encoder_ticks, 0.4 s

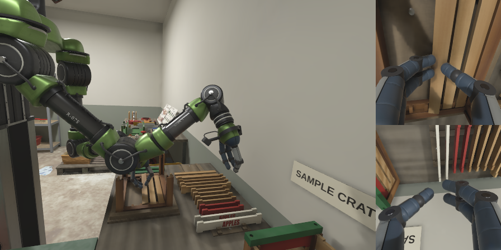R joints 5 40 91 -37 -105 -109, 700 -331 250, 29 4 -96, -3 100 4, 12, tips 0 -15 145, 12 14 146, -12 14 146. L joints -50 -3 116 -38 -78 -135, 418 -38 53, 19 3 -98, 98 -1 19, 8, tips 0 12 145, 12 -12 147, -12 -12 147. Torso joints 619. Base. Camera 393 -850 490, 26 95 -18, 97 -25 6
2106,2498,3086,1624,848,807,12,0,-15,145,12,14,146,-12,14,146,1482,2010,3370,1614,1164,510,8,0,12,145,12,-12,147,-12,-12,147,619,0,0,2048

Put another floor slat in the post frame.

2106,2498,3086,1624,848,807,13,0,-15,146,12,14,146,-12,14,146,1486,2000,3371,1620,1183,525,0,0,-2,138,12,-1,141,-12,-1,141,619,0,0,2048
